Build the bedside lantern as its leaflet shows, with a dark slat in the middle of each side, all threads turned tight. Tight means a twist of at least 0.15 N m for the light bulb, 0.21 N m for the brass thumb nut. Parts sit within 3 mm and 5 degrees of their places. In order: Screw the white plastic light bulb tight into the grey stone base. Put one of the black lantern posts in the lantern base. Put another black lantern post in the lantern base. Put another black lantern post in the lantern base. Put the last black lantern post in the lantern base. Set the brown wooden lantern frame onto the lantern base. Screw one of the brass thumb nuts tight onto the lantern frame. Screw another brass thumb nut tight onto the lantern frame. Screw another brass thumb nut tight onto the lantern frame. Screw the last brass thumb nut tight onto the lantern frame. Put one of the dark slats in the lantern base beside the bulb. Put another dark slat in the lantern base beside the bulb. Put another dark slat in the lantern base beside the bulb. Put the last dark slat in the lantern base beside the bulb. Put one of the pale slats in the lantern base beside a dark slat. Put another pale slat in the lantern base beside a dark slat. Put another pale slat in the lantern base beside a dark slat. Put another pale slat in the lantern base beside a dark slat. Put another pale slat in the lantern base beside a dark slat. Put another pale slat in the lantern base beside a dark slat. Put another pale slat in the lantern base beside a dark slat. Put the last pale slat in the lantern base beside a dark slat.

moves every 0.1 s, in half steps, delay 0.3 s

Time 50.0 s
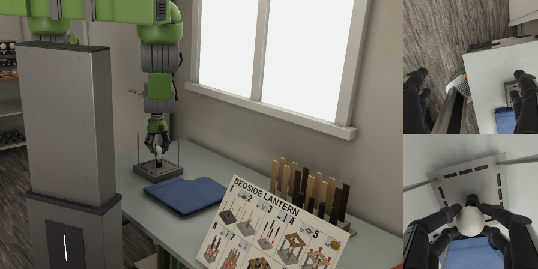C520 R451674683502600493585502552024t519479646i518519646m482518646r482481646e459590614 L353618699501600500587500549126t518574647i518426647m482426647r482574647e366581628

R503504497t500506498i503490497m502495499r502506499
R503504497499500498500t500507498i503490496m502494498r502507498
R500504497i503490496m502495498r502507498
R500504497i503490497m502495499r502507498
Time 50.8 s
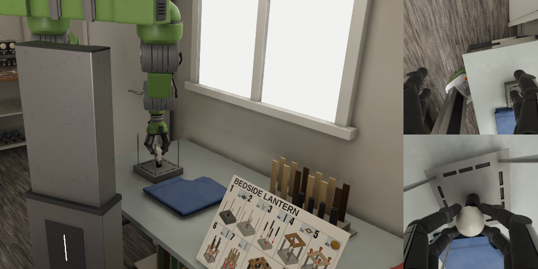C520 R452675683503599490585503552024t519479645i518519645m482518645r482481646e459589616 L353618699501600500587500549126t518574647i518426647m482426647r482574647e366581628

R502506493497500500500i503486495m502491497r503510497
Ri503486495m502491497r503510497
Ri503486495m502491497r503510497
R502498496i503486495m502491498r503510497
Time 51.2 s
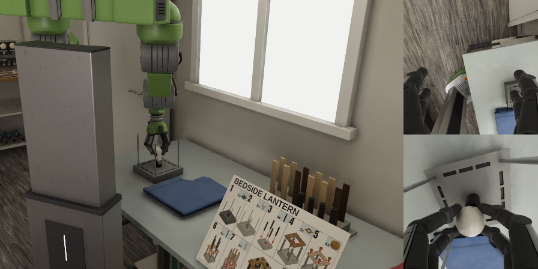C520 R452675683504599487585503552024t518480645i518519645m482518645r482481645e458587619 L353618699501600500587500549126t518574647i518426647m482426647r482574647e366581628

Ri503486495m502491498r503510497
Ri503486495m502491497r503510497
Ri503486495m502491497r503510497
Ri503486495m502491497r503510497
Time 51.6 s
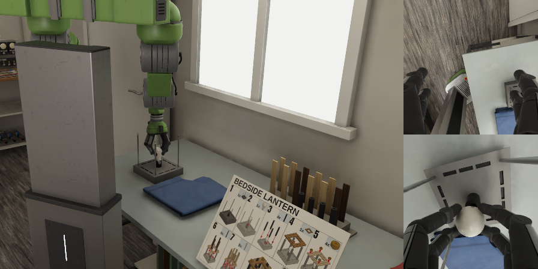C520 R451675683504599487585504552024t518480645i518519645m482518645r482481645e458587619 L353618699501600500587500549126t518574647i518426647m482426647r482574647e366581628

R500500497500504500500t499506498i503490497m502495499r502506498
R502500499501540502500t500503499i503494498m501499499r502503499e506518498 Le500498503
R503500497501580502500i503495499m501499500r502502500
R505500496500598500500i503495499m501499500r501502500
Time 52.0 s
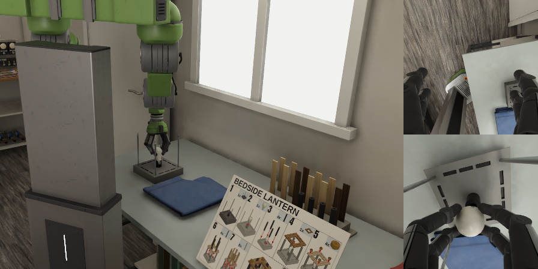C520 R451675683504599487585504552024t518480645i518519645m482518646r482481646e458587619 L353618699501600500587500549126t518574647i518426647m482426647r482574647e366581628

R503500495500602500500i503493498m501497499r502503499
R502500496500604500500t499504499i503492498m501496499r502505499
R502500496501604502500i503492498m501496499r502505499
R502500496501602502500i503493498m501496499r502504499
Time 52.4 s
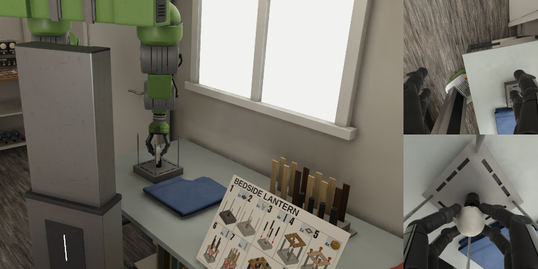C520 R452675683496599487600504496025t519479645i518520646m482519646r482481646e461591617 L353618699501600500587500549126t518574647i518426647m482426647r482574647e366581628

R500500494501602502500i503493498m501497499r502504499
R502502496500604500500i503494498m501497499r502504499
R502502496500604500500i503494498m501497500r502503499
R500502497500604500500i503494498m501498500r502503499
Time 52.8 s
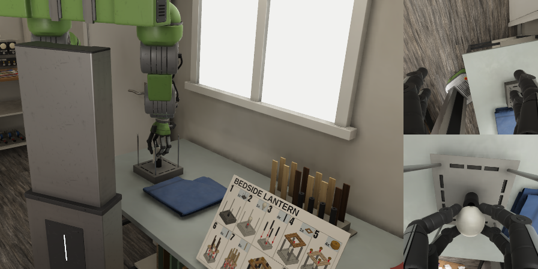C520 R452675683488599494569504427025t518479646i518520646m482519646r482481646e463598612 L353618699501600500587500549126t518574647i518426647m482426647r482574647e366581628

R500502497501604502500i503494498m501498500r502503499
R500502497501604502500t500503499i503494498m501497499r502503499
R500502497500602500500i503494498m501497499r502503499
R500502497500602500500i503494498m501497499r502503499
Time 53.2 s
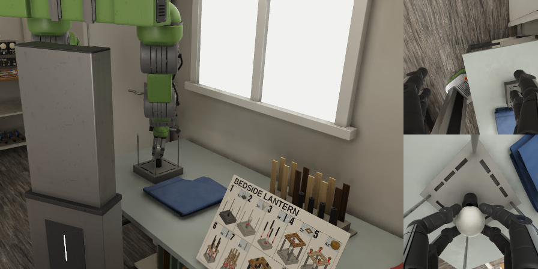C520 R452675683487599504497504400025t518479646i518520645m482519646r482481646e464604604 L353618699501600500587500549126t518574647i518426647m482426647r482574647e366581628

R499502496500604500500t499504499i503493498m501497499r502504499
R500500497500604500500t499505499i503492498m501496499r502505499
R502500499500602500500i503492498m501496499r502505499
R503502497500602500500t500505498i503493498m501496499r502504499
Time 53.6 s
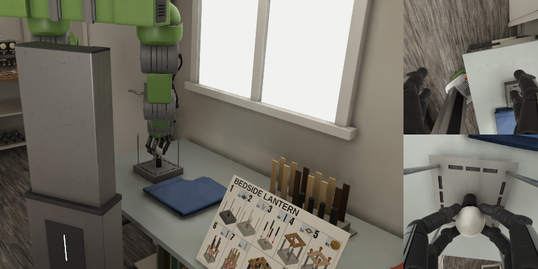C520 R451675683494599513422504438025t519479646i518520645m482519646r482481645e462609598 L353618699501600500587500549126t518574647i518426647m482426647r482574647e366581628

R500500497500604500500t500504498i503494498m501497499r502503499
R500500497500604500500t500503499i503495499m501498500r501502500
R500500497500604500500i503495499m501498500r501502500
R500500497498604501500t500504499i503493498m501497500r501503500
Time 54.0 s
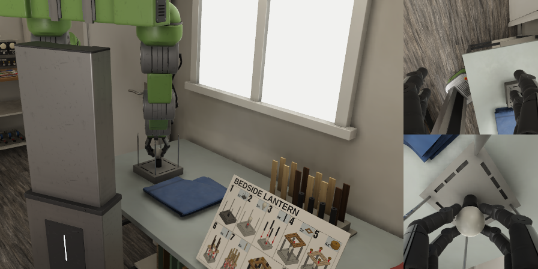C520 R451676683504599514400504501025t518479646i518520645m482519645r482481645e461610598 L353618699501600500587500549126t518574647i518426647m482426647r482574647e366581628

R500500497498604501500i503493498m501496499r501504500
R500500497500604500500i503494498m501497499r501503499
R500500497500602500500t499502499i503495499m501498500r501502500
R502500499500602500500i502497499m501499500r501501500e496468538
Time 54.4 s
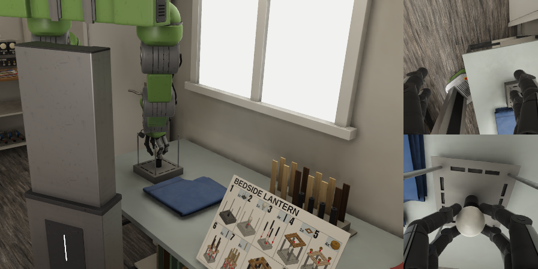C520 R452676683513599506437503578025t519479646i518520646m482520646r482481646e458608603 L353618699501600500587500549126t518574647i518426647m482426647r482574647e366581628

R502500499501598502500t500501499i502497499m501499500r501501500
R502500499501564502500t500502499i502497499m501498499r501502499
R503500497498526501500t500503499i502495499m501497499r501503499
Rt500505498i502493498m501495498r501506498
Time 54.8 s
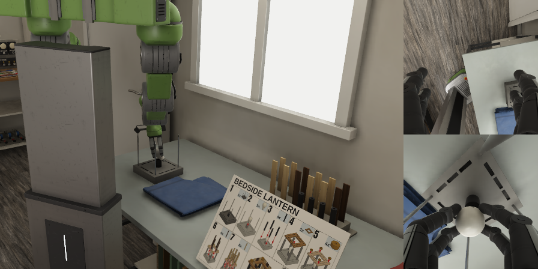C520 R451676683514599497499503600026t518479646i518520645m482520646r482480646e457604609 L353617699501600500587500549126t518574647i518426647m482426647r482574647e366581628

R502498496t500506498i502491497m501493498r501507498
Rt500504499i502494499m501496499r501505499
R500498497503496500500t500501500i501498500m500499500r500501500
R502498499t500499500i500501500m500501500r500499500
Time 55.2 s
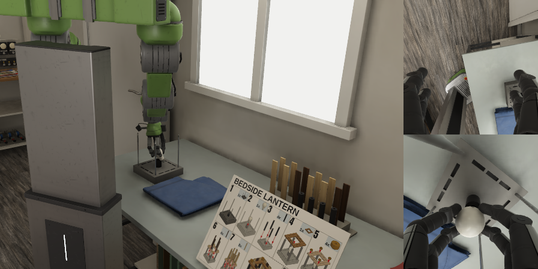C520 R452676683513599494519504598025t519479645i518520645m482519645r482480645e457602612 L353618699501600500587500549126t518574647i518426647m482426647r482574647e366581628

R502494499501500504500t500498500i500501500m500502500r500498500
R504490499502506509500t500498500i500502500m500502500r500498500
R506484500507502515500t500497500i500503500m500503500r500498500
R506480500511490519500t500496500i500504500m500504500r500497500
